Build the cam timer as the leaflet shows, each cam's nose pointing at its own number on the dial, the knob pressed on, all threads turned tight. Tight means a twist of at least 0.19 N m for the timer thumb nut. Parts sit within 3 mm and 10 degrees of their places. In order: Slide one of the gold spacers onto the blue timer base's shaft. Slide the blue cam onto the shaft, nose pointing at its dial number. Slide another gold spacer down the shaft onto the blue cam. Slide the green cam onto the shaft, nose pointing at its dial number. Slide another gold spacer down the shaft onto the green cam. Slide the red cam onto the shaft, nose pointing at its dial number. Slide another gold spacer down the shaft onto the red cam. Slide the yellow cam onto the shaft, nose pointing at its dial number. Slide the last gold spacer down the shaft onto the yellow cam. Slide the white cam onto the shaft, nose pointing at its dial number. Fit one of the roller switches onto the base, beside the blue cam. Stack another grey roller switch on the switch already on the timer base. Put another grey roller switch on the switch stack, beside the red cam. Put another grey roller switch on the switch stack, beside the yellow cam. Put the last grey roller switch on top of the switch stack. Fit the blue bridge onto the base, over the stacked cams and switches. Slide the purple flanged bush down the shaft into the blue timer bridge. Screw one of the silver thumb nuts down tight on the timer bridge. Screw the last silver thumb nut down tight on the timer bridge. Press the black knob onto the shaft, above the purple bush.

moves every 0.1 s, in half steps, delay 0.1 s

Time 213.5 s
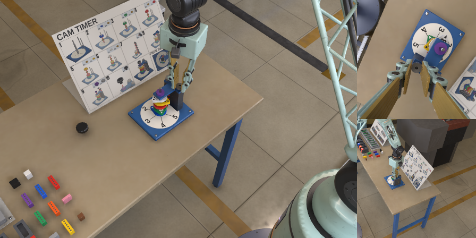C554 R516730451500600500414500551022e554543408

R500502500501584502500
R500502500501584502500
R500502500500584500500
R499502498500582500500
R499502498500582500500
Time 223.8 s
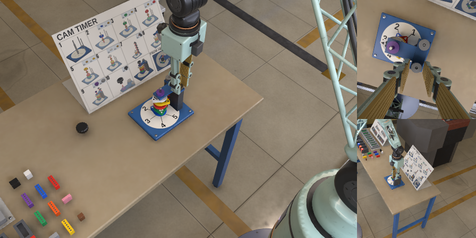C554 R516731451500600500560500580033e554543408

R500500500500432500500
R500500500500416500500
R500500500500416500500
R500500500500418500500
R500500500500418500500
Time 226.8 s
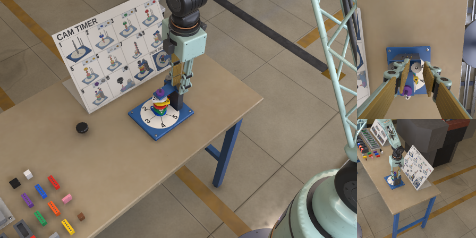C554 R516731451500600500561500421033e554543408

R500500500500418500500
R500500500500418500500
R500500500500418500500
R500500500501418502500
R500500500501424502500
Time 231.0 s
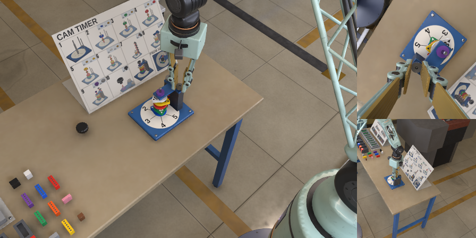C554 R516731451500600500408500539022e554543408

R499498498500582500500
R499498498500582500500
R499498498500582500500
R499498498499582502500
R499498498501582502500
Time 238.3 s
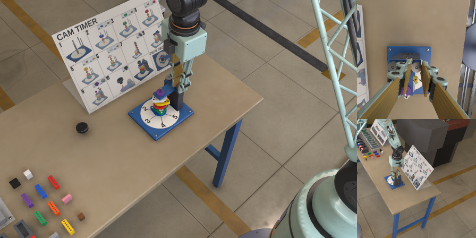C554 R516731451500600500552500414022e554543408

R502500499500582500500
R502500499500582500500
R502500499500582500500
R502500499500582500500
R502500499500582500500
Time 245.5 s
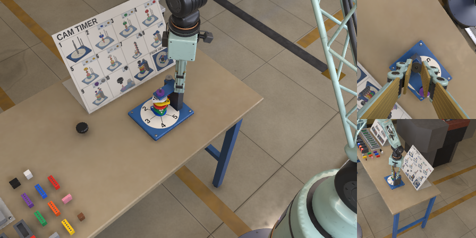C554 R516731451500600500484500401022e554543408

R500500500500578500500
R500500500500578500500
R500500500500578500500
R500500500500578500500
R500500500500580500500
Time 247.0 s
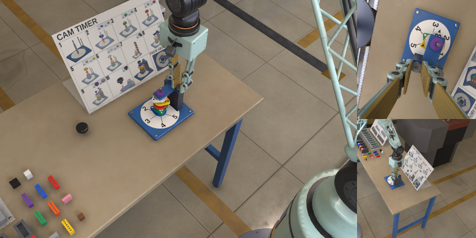C554 R516731451500600500424500565022e554543408

R499498498500544500500
R499498498500544500500
R499498498500542500500
R499498498500542500500
R499498498500542500500
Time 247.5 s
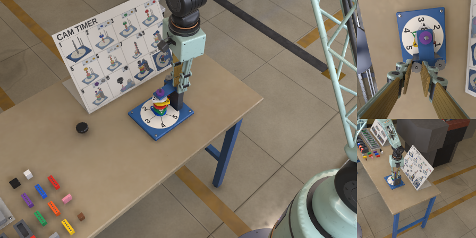C554 R516731451500600500455501589022e554543408

R499498498500542500500
R499498498500544500500
R499498498502544499500
R499498498502540499500
R499498498500530500500
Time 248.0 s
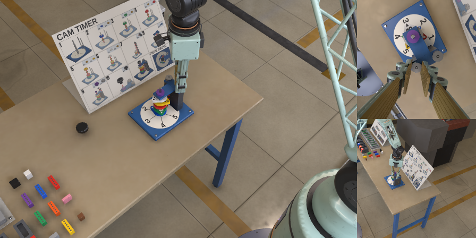C554 R516731451501600500494500600022e554543408

R500498500499522502500
R500498500501516502500
R500498500500516500500
R500498500499516498500
R500498500500518500500
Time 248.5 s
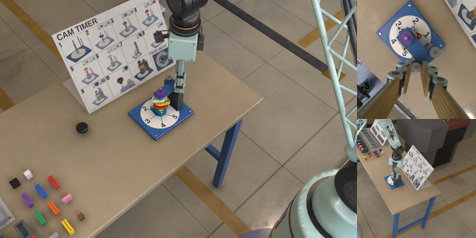C554 R516731451500600500512500599022e554543408

R499498498501526502500
R499498498500538500500
R500498500499544498500
R500498500499544498500
R500500500501534502500
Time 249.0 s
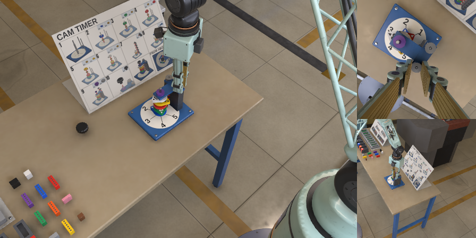C554 R516731451501600500539500592022e554543408

R500500500501522502500
R500500500500518500500
R500500500499518498500
R500500500500518500500
R500500500500516500500
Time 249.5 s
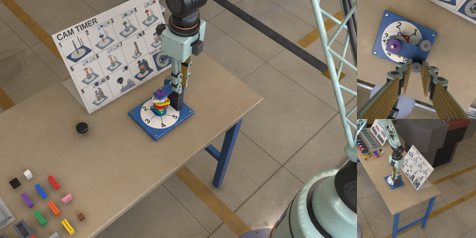C554 R516731451500600500556500583023e554543408

hold
hold
hold
R500500500500502500511
hold
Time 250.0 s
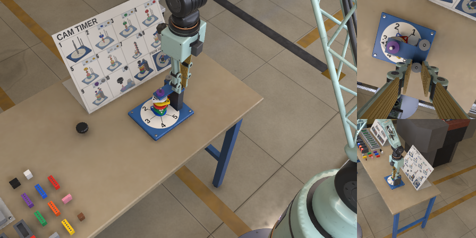C554 R516731451500600500560500580023e554543408

hold
hold
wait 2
R499480498
R495462497
R477446492500496500500
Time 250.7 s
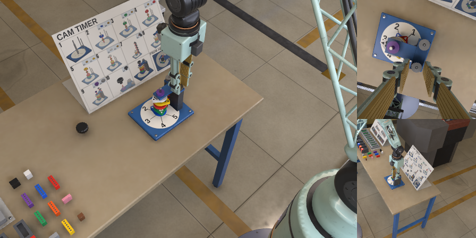C554 R516730451500600500560500580034e555542407

R452452486500490500521
R419478475500484500500
R391508466500480500500
R376534463498476499500
R373542460498474501500
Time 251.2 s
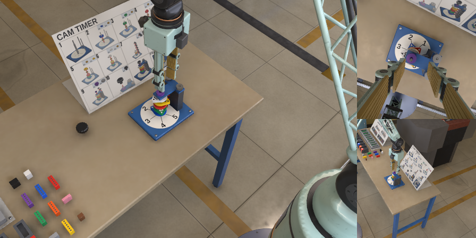C554 R501722446500600501552499585055e550540399

R373544460499474502500
R373544460499476504500
R373544460499476504500
R373546460500476506500
R373546460500476506500
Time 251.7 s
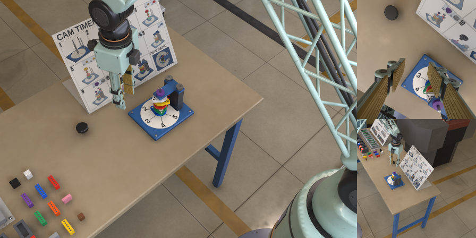C554 R468732435503600500531499595055e526554396

R379544462500476506500
R396538467500480506500
R416534473500484506500
R440532481500488506500
R459532488499492504500
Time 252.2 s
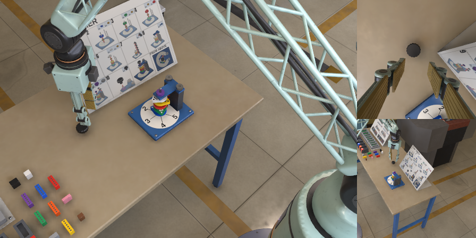C554 R439743426502600500513499599055e507570391

R477532494499496504500
R493528498
R500516500
hold
hold
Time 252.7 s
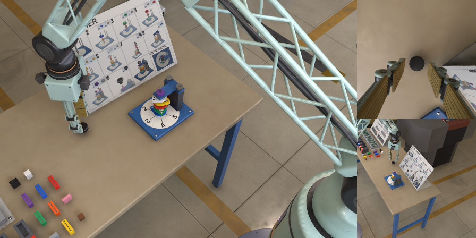C554 R433750425501600500509500600055e502576391

R500512500
R500524500
R501534502
R502534501
R500530500
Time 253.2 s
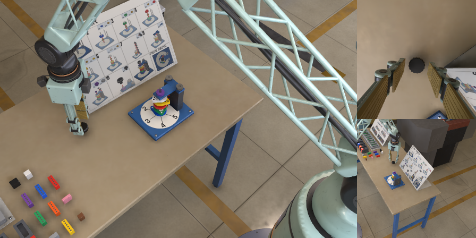C554 R433754425501600500509500600055e500578392

R500522500
R500510500
hold
hold
R500498500501500502460
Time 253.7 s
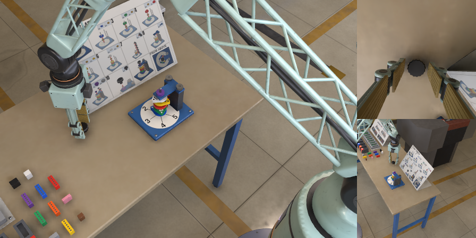C554 R434759425500600500509500600055e498581393

R500500500500500500460
R500500500500500500460
R500500500500500500460
R500500500500500500490
R500500500500500500490
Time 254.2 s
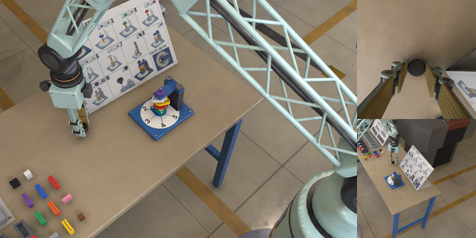C554 R434759425500600500509500600040e499581393

R500502500500500500490
hold
hold
hold
hold
R500486500
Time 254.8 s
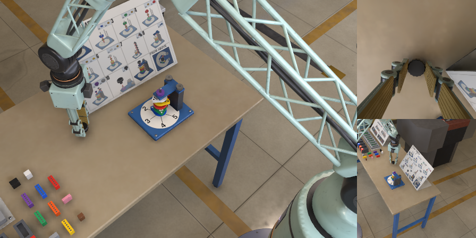C554 R434759425500600500509500600039e499581393

R506468500
R531446507
R558436518
R586430528498498499500
R604434533
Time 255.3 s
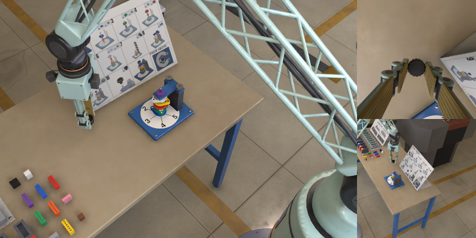C554 R442747427499600501509499600039e505572393

R611438535
R613438534
R613438534
R613440534500498494500
R611440535
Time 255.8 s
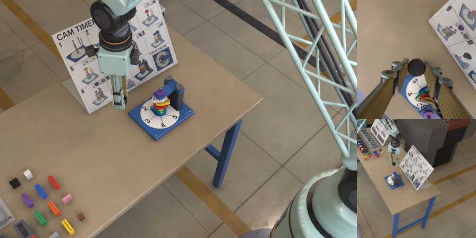C554 R471731436498600500508500600039e528553396

R609442534
R597450529
R580462523
R558478518
R544492514
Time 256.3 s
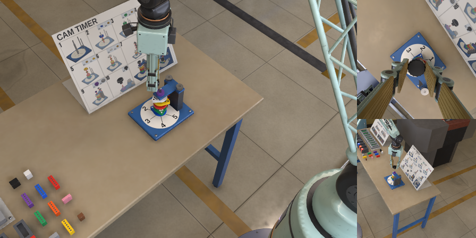C554 R496718443498600500507500600039e549539396

R523508508499498496500
R507516504
hold
R498504501502500499500
R500500500
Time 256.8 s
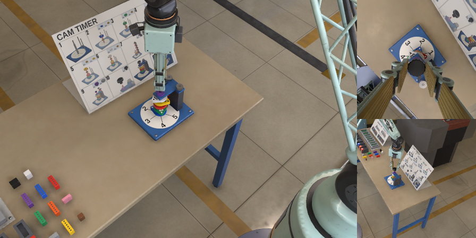C554 R500719445500600499507501600039e551539398

hold
hold
R502506499
R500514500
R500520500
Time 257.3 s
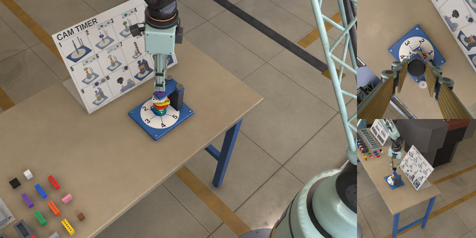C554 R500720445500600500506500600039e550539398

R500520500
R500520500
R500518500
R500516500
R500514500
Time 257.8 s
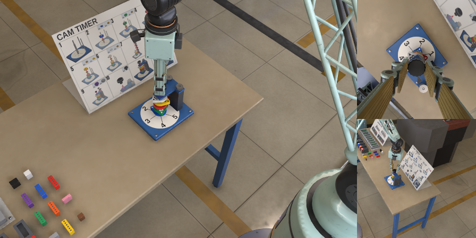C554 R500725445500600500507500600039e548542401

R500518500
R500522500
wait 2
R500516500
R500510500
R500502500
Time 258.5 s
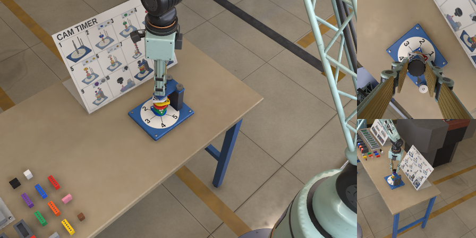C554 R500726445500600500507500600039e547542401

R500496500
hold
hold
R500500500
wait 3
R500500500500500500512
hold
hold
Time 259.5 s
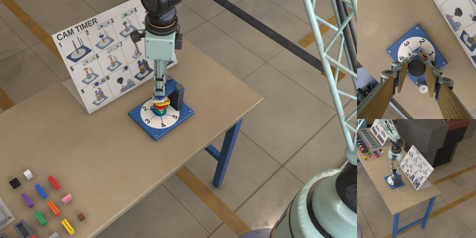C554 R500726445500600500507500600041e548542401

hold
R500498500
R500486500
R500470500
R502448499
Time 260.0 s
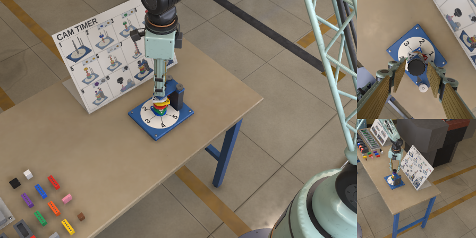C554 R500724445500600500507500600052e548542400

R502430499
R500422500
R498426501
R498446501
R500466500
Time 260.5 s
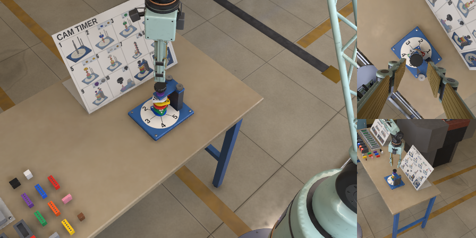C554 R500706445499600501507499600052e557533392

R500484500
hold
hold
hold
hold
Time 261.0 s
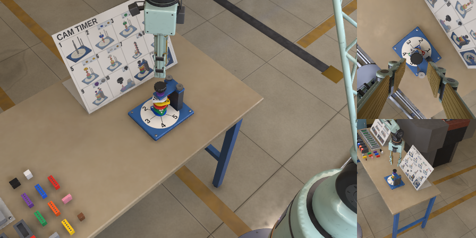C554 R500702445500600500507500600052e559531390

hold
hold
hold
hold
hold
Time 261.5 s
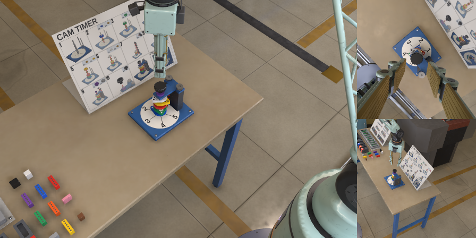C554 R500702445500600500507500600052e559532390

hold
hold
hold
hold
hold
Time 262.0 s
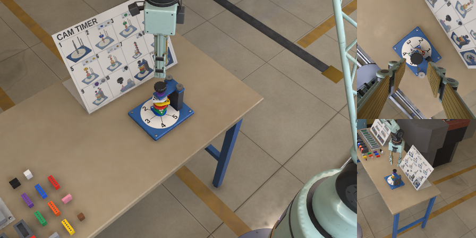C554 R500702445500600500507500600052e559532390

done
